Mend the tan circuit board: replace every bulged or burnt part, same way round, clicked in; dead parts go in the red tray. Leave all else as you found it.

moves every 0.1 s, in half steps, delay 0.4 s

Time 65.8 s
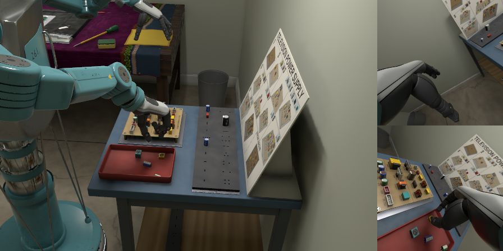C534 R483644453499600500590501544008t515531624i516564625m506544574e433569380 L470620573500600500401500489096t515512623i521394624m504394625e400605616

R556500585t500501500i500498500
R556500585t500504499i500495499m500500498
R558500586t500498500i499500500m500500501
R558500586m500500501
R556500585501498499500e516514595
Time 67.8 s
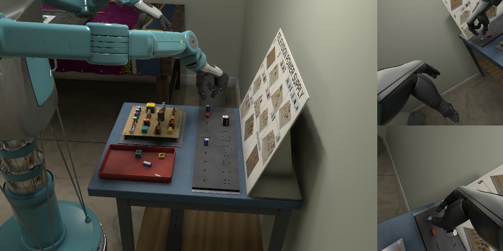C534 R520645510500600500589500545007t515531624i515563625m506544575e458575442 L470620573500600500401500489096t515512623i521394624m504394625e399605616

R500520500t500502500i500498500
R501514499t500504500i500496500
R500510500
Rt500504500i500496500
Rt500501500i501495500
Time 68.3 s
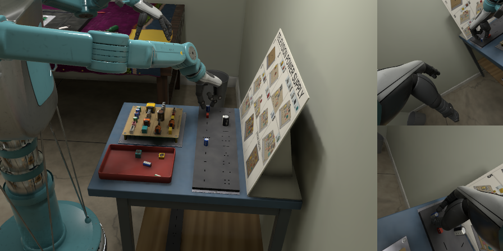C534 R520653510500600500589500545008t515531624i515563625m506544575e457581444 L470620573500600500401500489096t515512623i521394624m504394625e399605616

Rt500502499i500497499m500500499
Rt501506498i501494497m500500497
Rt501510497i501491496
R500490500m500500497
R500470500m500500497
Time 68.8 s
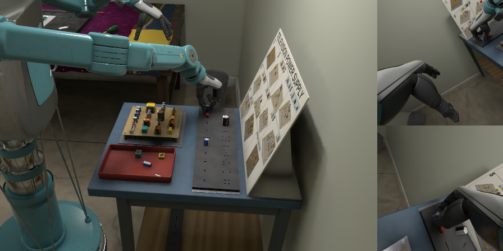C534 R520655510500600500589500545003t515534624i516559626m506544575e457582444 L470620573500600500401500489096t515512623i521394624m504394625e399605616

R500450500m500500497e506462489
R497438500499500499500m500500497
R476442498m500500497
R441456496
R414474491m500500497
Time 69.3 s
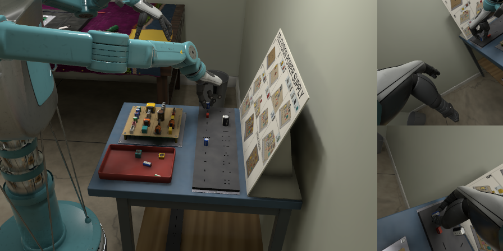C534 R520651510500600500589500545001t515535624i516558625m506544570e457581444 L470620573500600500401500489096t515512623i521394624m504394625e399605616

R397490491e498470452
R390500492m500500497e497478462
R387502492e496486470
R387502492e498492477
R387502492m500501498e499498484
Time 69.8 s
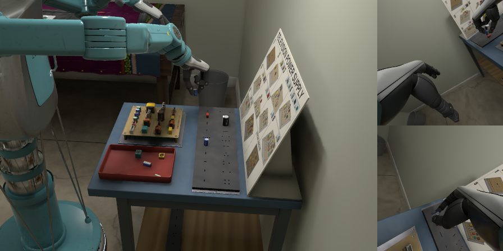C534 R507640509501600500589499545001t515535624i516558625m506544566e458569435 L470620572500600500401500489096t515512623i521394624m504394625e399605616

R393508492e500504494
R401516492e500514506
R425528494e501522510
R462540498e501530513
R489540500e501526507
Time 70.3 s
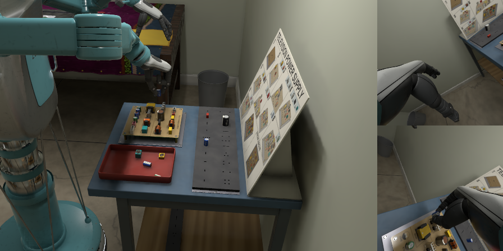C534 R477640507501600500589499545002t515535624i516558625m507545563e457566427 L470620573500600500401500489096t515512623i521394624m504394625e399605616

R500524500
R500508500
R500502500
hold
hold
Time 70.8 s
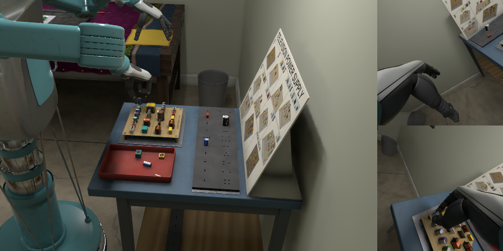C534 R465648506500600500589500545002t515535624i516558625m507545563e458571428 L470620573500600500401500489096t515512623i521394624m504394625e399605616

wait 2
R501506501500498500500
R503510500501494501500
R503510500
R500506500
R500504500
R500504500
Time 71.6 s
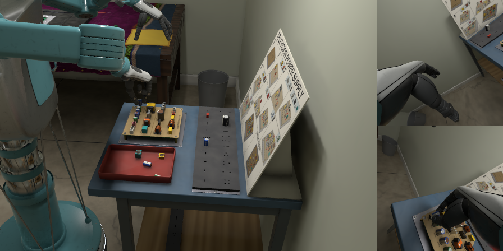C534 R465649506500600500589500545002t515535624i516558625m507545563e458572428 L470620573500600500401500489096t515512623i521394624m504394625e399605616

R499502499
hold
R497502497
hold
hold
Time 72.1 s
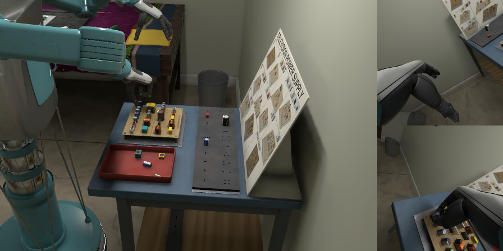C534 R465650506500600500588500547002t515535624i516558625m507545563e457573427 L470620573500600500401500489096t515512623i521394624m504394625e399605616

R501502501
hold
hold
hold
R500502500t502516494i502486495m500500501
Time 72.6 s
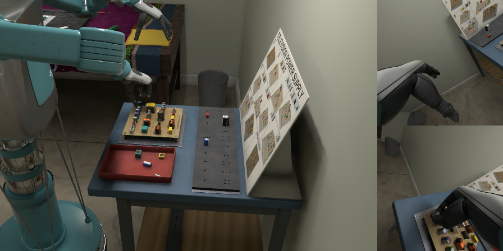C534 R465651505500600500588500547002t515535624i516558625m507545563e457574427 L470620573500600500401500489096t515512623i521394624m504394625e399605616

R500506500t503524490i504478490
R500510500t504525490i505477490
R500512500t504524490
R500514500m500500499
R500516500
hold
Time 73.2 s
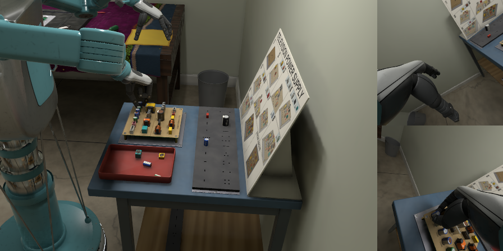C534 R465651506500600500588500547000t515536623i516558625m507545563e457574427 L470620573500600500401500489096t515512623i521394624m504394625e399605616

hold
hold
R500508500
R500504500t503519493i503483493
R500502500t501506498i501494498
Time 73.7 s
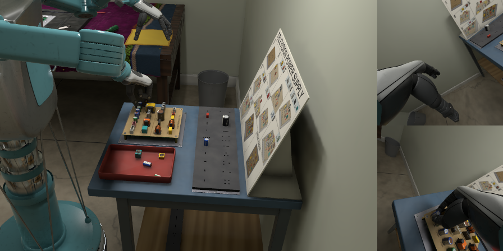C534 R465652506500600501588499547000t515536623i516557624m507545562e457575427 L469620572500600500401500489096t515512623i521394624m504394625e399605616

R500500500t500499500i500501500
R500498500t500499500
R500496500t500499500i500501500
hold
hold
Ri500500499
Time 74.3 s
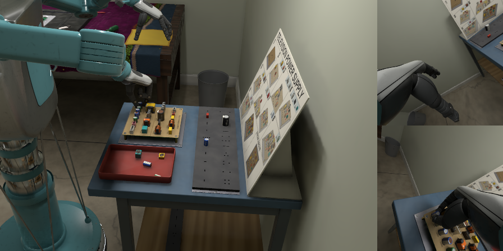C534 R465651506500600500588500547002t515534624i516558625m507545562e457575427 L470620573500600500401500489096t515512623i521394624m504394625e399605616

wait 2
R500478500e501478501
R503458497t500496499i499503500m500500501
R522452479500496500500t500495500i499505501m500500502
R545458457500492500500i499505501m500499507
R565472441500490500500i500504501m500499505
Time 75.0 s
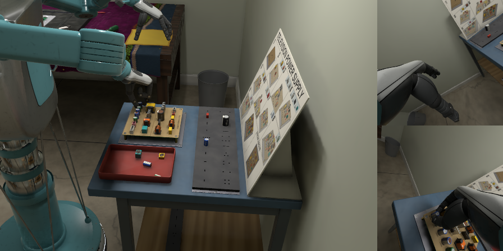C534 R465651506500600500588500547004t515533624i516560624m507545562e457574427 L470620573500600500401500489096t515512623i521394624m504394625e399605616

R571486435500488500500m500499507e479474434
R559494446500490500500m500501504
R542498463500494500500t501499501
R520502481500496500500m499500502
R507506493
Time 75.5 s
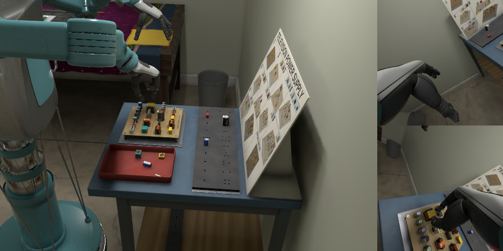C534 R473641498500600500586500551011t515529624i515565625m507544568e455565417 L470620572500600500401500489096t515512623i521394624m504394625e399605616

Rm500500502
Rm500500502
hold
hold
hold
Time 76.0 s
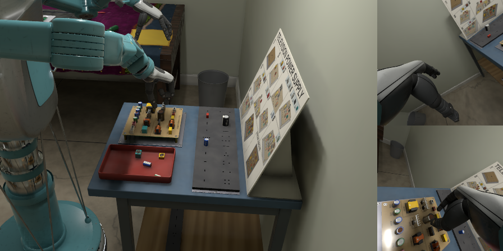C534 R483640489500600500582500557013t515527625i516566625m506544572e452563408 L470620573500600500401500489096t515512623i521394624m504394625e399605616

R499508501
R499518501
R500528500
R500532500
R500528500
R500520500t500504500i500498500
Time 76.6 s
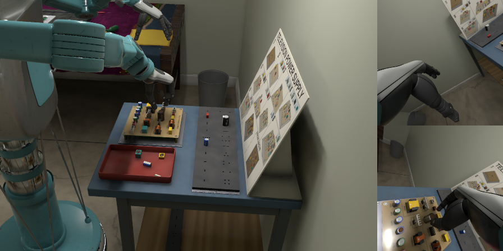C534 R482642489500600500583500556013t515527625i516566625m506544574e452564409 L470620573500600500401500489096t515512623i521394624m504394625e399605616

R500514500t500506500i500496500
R500508500t500506500i500495500
R500504500t500502500i499500500
Rt500506498i500495498m500500499
Rt500511496i501491497m500500497
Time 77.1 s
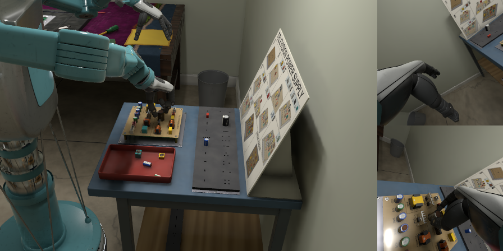C534 R482648489500600500583500556011t515529625i516565625m506544574e453569409 L470620573500600500401500489096t515512623i521394624m504394625e399605616

Rt501514495i502487496
Rm500500497
R501498501m500500497
R501494501m500500497
R501490501m500500497
R500490500
R500482500m500500497e499480499
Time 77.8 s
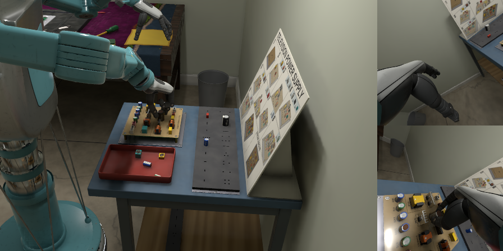C534 R482649489500600500583500556007t515532624i515563625m506544571e453570409 L469620573500600500401500489096t515512623i521394624m504394625e399605616

R500468500
R495458489
R482458467m500500497
R472466441
R461484421499500501500
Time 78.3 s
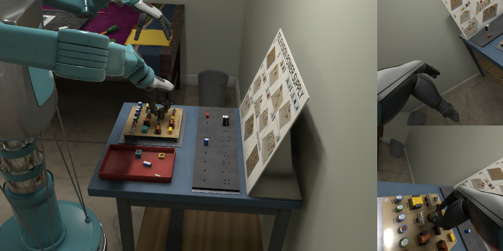C534 R483647489500600500583500556007t515532624i515563625m506544567e453568409 L470620573500600500401500489096t515512623i521394624m504394625e399605616

R455496410e445496417
R454502406e435496415
R454500406e420512408
R454500406e404530406
R454500406e392534413
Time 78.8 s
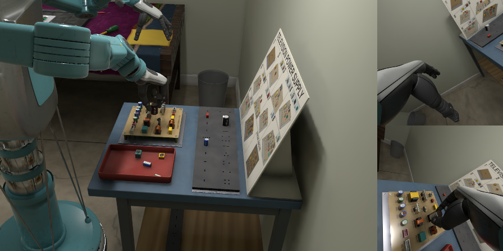C534 R477638478500600500583500556007t515532624i515563625m506544563e446562397 L470620573500600500401500489096t515512623i521394624m504394625e399605616

R452500407e380536424
R458512418
R467532434
R480544459
R492546480
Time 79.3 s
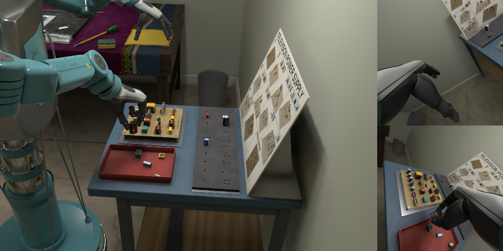C534 R465638453500600500583500556007t515532624i515563625m506544563e423567373 L470620572500600500401500489096t515512623i521394624m504394625e399605616

R499534496
hold
R500504500
hold
hold
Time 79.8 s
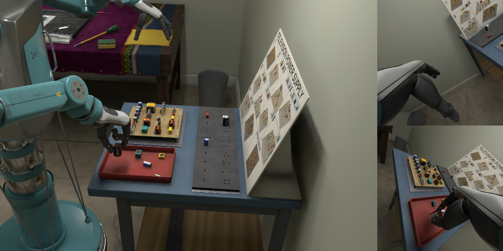C534 R457645439500600500583500556007t515532624i515563625m506544563e405573364 L469620573500600500401500489096t515512623i521394624m504394625e399605616

R500514500
R500526500
R500526500
R500520500t500509497i502490497e503514503
R500512500501500499500t500503499i501497499e499512501
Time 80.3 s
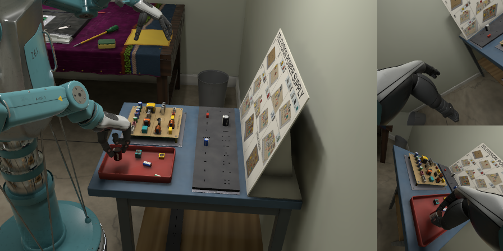C534 R457648439500600500583500556007t515532624i515563625m506544563e406573365 L470620573500600500401500489096t515512623i521394624m504394625e399605616

R500508500t500499500i500501500
Ri499502500
Rt500498500i499502500
Rt500498500i500502500
Rt500493500i500505500m500500502
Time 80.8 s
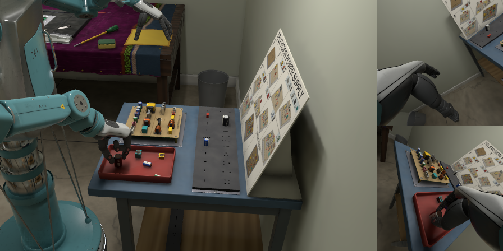C534 R457653439500600500583500556008t515531624i516564625m506544563e407575365 L470620573500600500401500489096t515512623i521394624m504394625e399605616

Rm500499505
Rm500499507
R500492500m500499507
R500474500m500500506
R508458506t500503500i500496500
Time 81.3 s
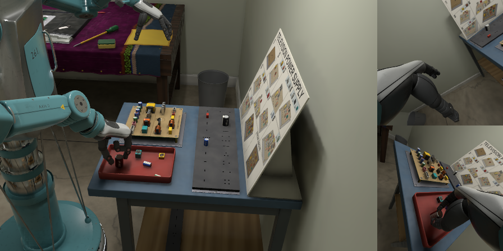C534 R457654439500600500583500556015t515526624i515569625m506544564e408575365 L470620573500600500401500489096t515512623i521394624m504394625e399605616

R529454519t501504500i501496500
R553460535t500501500i500499500
R574478551t500501500i500499500
R586492561t500505499i500494499m500500499
R591498563t500499500i500499500m500500501e599486563
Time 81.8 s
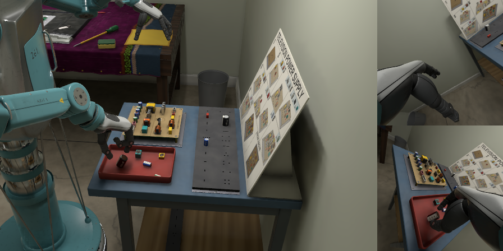C534 R459647440500600500583500556017t515524624i515569625m506543573e406574365 L469620573500600500401500489096t515512623i521394624m504394625e399605616

R591496560t500504499i500496499m500501500
R591496560t500498501i500502501m500500501
R589498561
R591498563
R591496563e559496582
